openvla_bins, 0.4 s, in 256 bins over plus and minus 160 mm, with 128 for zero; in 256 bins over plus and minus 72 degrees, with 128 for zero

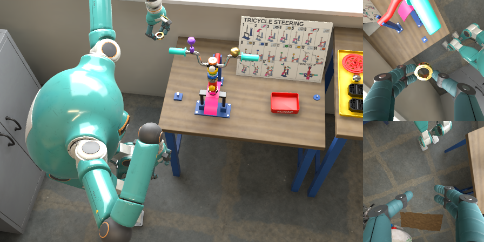R -76 163 1435, 7 52 85, 46 -77 44, 43, tips 0 -31 146, 12 29 146, -12 29 146. L -94 -366 1745, 7 48 87, -72 63 -29, 29, tips 0 24 145, 12 -23 146, -12 -20 146. Base. Camera 1704, -7 -52 -85

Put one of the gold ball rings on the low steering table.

128 128 128 128 128 128 87 128 128 128 128 128 128 128 128 128 112 163 99 126 124 121 29 128 128 128 128 128 128 128 128 128 128 128 128
